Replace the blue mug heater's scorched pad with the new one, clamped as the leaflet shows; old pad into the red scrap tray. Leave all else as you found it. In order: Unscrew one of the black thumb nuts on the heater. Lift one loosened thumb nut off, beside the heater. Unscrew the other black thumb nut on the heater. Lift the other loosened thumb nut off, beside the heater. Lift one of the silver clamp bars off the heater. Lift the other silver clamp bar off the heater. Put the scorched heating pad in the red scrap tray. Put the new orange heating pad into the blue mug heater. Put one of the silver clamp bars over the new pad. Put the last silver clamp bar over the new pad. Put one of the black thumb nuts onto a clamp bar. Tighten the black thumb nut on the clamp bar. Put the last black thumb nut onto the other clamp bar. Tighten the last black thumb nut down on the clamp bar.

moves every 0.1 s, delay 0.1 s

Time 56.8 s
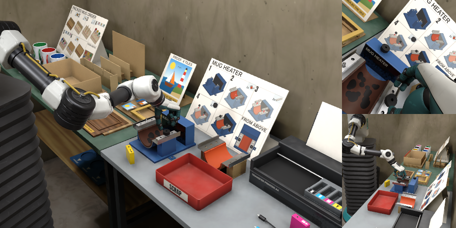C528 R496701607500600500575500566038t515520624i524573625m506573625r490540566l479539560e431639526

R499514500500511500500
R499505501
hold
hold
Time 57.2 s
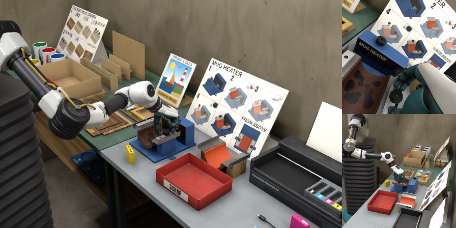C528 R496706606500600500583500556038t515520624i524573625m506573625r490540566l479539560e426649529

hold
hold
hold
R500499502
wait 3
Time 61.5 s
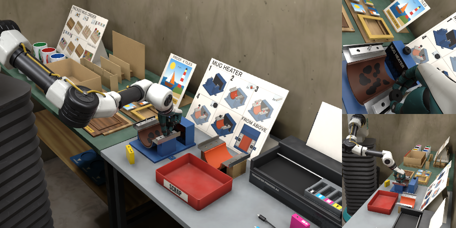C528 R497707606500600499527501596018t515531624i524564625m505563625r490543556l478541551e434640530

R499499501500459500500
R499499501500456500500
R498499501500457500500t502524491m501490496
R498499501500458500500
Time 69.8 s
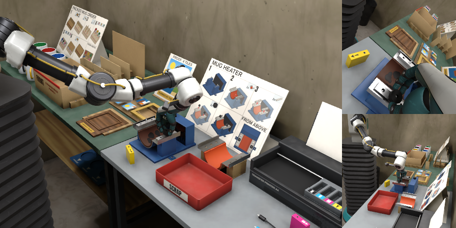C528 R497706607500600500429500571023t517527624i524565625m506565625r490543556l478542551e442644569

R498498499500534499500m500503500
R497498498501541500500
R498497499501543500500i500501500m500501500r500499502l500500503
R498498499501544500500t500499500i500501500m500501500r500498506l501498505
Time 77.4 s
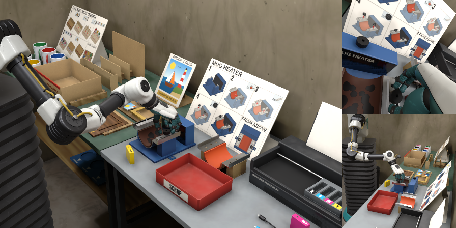C528 R496706606500600501599500515031t515524624i524570625m506570625r490540566l478539559e420662540

R499499501499560500500
R498499502499559501500
R498499501499559501500t500501500m500499500
R498499501499560501500t500506499i500497500m500497499r500500499
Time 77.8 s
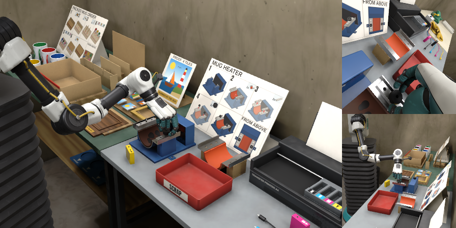C528 R496706606500600501578500437031t515524624i524570625m506570625r490540566l478539559e416670568

R498498500499555501500t500501500i500499500m500499500r500499500
R498497500499535501500t500508498i499496499m500496498r500500499l501500499
Rt500499500i500499500m500500501r500500501l501500500
Rt500507498i500496499m500496499r500501499l500500499
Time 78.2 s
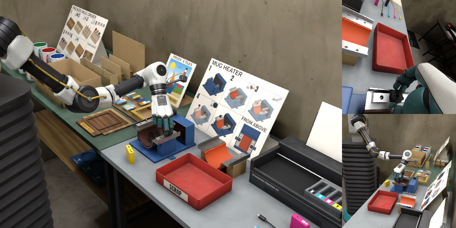C528 R496706607500600500518500402025t515527624i524568625m506567625r490540566l479539559e423662588

R498498500500500500500t501514497i499493499m500493498r500500497l500500498
Rt502519494i499491497m500491496
R499498500500495500500r500500497l501501497
R499498500500475500500t501518494i499489497m499492497r500500497
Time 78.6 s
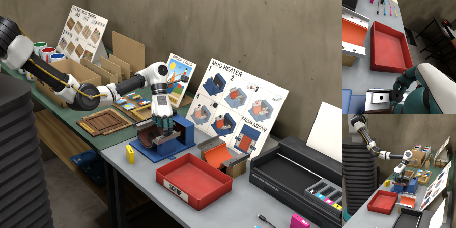C528 R496706607500600500516500401020t515530623i524566625m506565624r490540563l479539557e423662589

R499498499500454500500t501517495l501501498
R499498499500442500500r500500497l500500498
R499498499500441500500l500500498
R499498499501440500500
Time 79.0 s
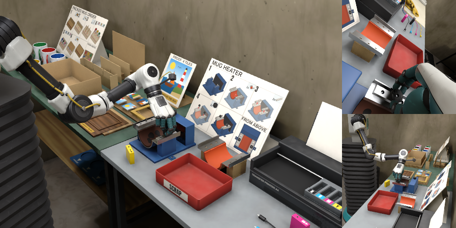C528 R496706607499600500563500423019t515531623i524565625m505564624r490540560l479540554e418669576

R499498500501441500500t502518494i498491498m501493498r500501498l500501498
R500498500501440500500
R499498500501440500500
R499499501501441500500t501519494r499501498l500501499
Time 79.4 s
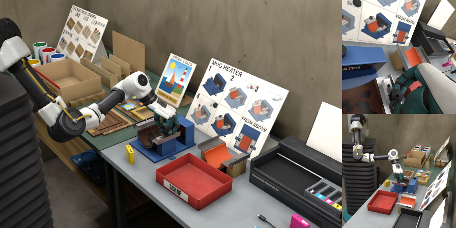C528 R496706606500600499600500495019t516530624i524564625m506564624r490541558l479541552e418666547

R499499501501445500500
R499498501501453500500
R499499501501461501500t501518494i498490497r500502499
R499499502500466501500
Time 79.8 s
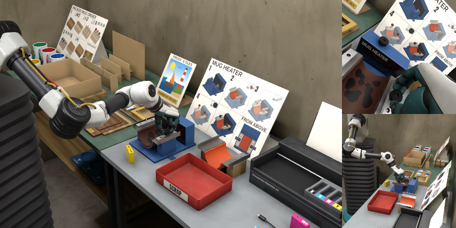C528 R496706606500600499575500566019t516531623i524565625m506565625r490542556l478542551e427646528

R499499501500467501500
R499499501500467500500
R499499501500467500500
R499499501500467500500
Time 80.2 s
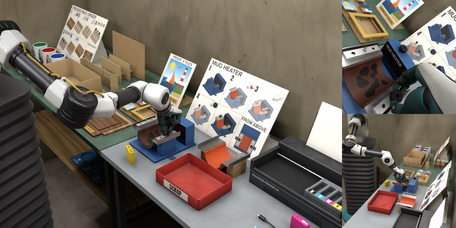C528 R496706606500600499536501593019t515531624i523565625m506564625r490543556l478542551e433639529

R499499501500463501500
R499499501500459501500
R499499501500456500500
R499499501500457500500
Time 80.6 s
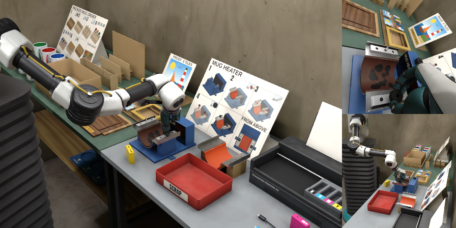C528 R497706606500600500487500599019t516531624i524565625m506564625r490543556l478542551e436644540

R499499501500458500500
R498499501499463500500t500512496i499493498m500495498
R497498501499477500500t500503500i500498500m500499500
R497498501t499499500i500502500m500502500
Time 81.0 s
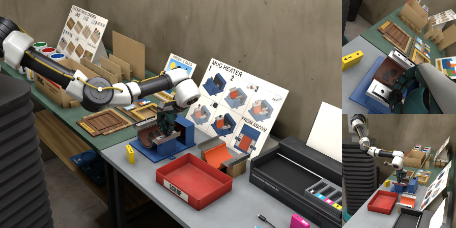C528 R497706606500600501435499576019t516530624i524565625m506564625r490543556l478542551e441645565

Rt499500500i500502500
hold
hold
R499499499499517499500t499500499i500502500m500502500
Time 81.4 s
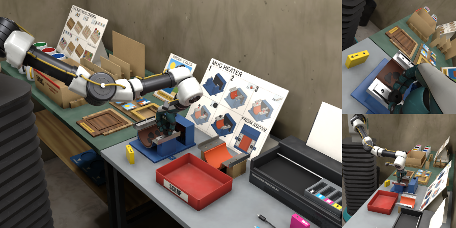C528 R496706607500600501429499571024t517527624i524567625m506566625r490543556l478542551e442644569

R499499499499533499500t499499499i500503500m500503500
R498498498500540500500t499499499
R497498498501542500500
R498498499500544500500
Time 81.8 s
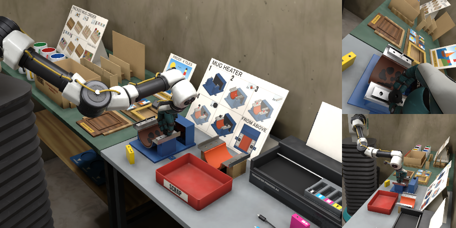C528 R497706607500600499458501591028t515526623i524569625m506568625r490543556l478542551e438646552

R498498500500543500500r500499501l500500501
R499498501501539499500t500499501r500498504l500498503
R499498501501535499500m500501500r500499503l501497504
R498498501501534499500t500499501r500498506l500499504
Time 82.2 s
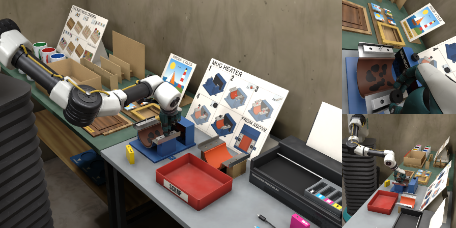C528 R496706606500600499515501599029t515525623i524570625m506569625r490542557l478542552e435640533

R498498501500533500500t500499500r500499504l500500502
R498499502500533500500t500499500l500500502
R499498502501533499500r500500502
R499498501501536499500r500500502l500500502
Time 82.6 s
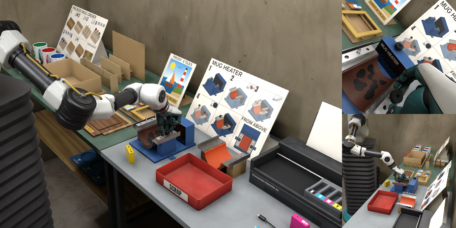C528 R496706606499600499557501582031t515524624i524570625m506570625r490540562l478540556e431641527

R499499500500544500500r500500502
R500499501499553500500r500500502l501500502
R500498501499558499500r500500502l501500501
R499499501499559500500
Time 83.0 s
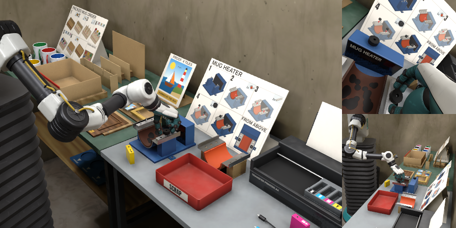C528 R496706606499600500594500535031t515524624i524570625m506570625r490540565l478540558e423656534

R499499502499560500500l500499501
R499499502499560500500
R499499502499560500500
R499499501499560501500
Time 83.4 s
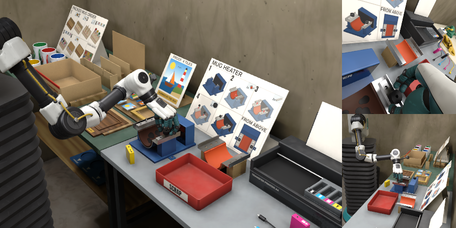C528 R496706606500600501589500454031t515524624i524570625m506570625r490540566l478539559e416670561

R498499501499560501500t500506499i500497499m500498499r500500499l501500499
R498498500499555501500t500503500i500497500m500497500r500500499l501500500
R498498500499535500500t500507499i499497500l500500499
R498497500t501513497i499494499m500494499r500500497l500500498
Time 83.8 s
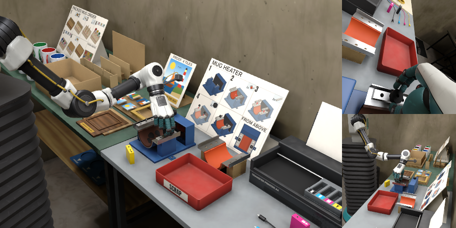C528 R496706607500600501528500404026t515527624i524568625m506568624r490540566l479539559e422664586

Rt502520494i499490497m500491497
R498498499500500501500r500500497l501501497
R498498499i499491498m500491497r500500497
R498498499500495500500t501518494l501501498
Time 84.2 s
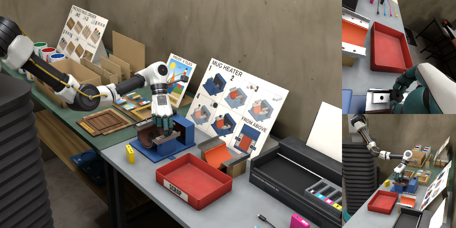C528 R496706607500600500516500401019t516531623i524565624m506566624r490540563l479539557e423662589

R498498499500474500500r500500497l500500498
R498498499500453500500l500500498
R499498499500442500500r500501497l500500498
R499498499500441500500
